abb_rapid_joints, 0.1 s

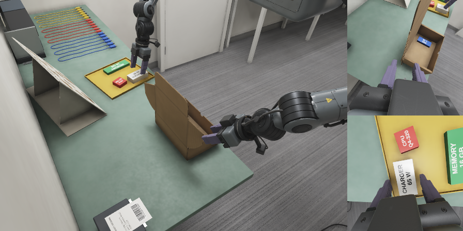R joints 45 70 -83 95 -38 -18 92, 431 -421 881, 27 6 -96, 20 -98 0, 70. L joints 60 64 -84 101 -37 13 53, 490 215 1024, 21 -67 -71, -94 -34 3, 40. Torso joints 572. Base. Camera 891 580 1622, -41 -59 -70, -84 54 3
T_ROB_R: MoveAbsJ [45.4,70.1,-83.0,95.5,-38.3,-18.1,92.4], vmax, fine, tool0;
T_ROB_R: g_MoveTo 69.9;
T_ROB_L: MoveAbsJ [60.1,64.3,-84.1,101.3,-37.0,12.8,52.9], vmax, fine, tool0;
T_ROB_L: g_MoveTo 40.2;
Set_torso [572.2];
Set_base [0.0,0.0,0.0];

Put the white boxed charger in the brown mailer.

T_ROB_R: MoveAbsJ [43.8,68.3,-83.5,92.5,-35.9,-17.7,90.8], vmax, fine, tool0;
Set_base [-0.1,0.1,0.0];
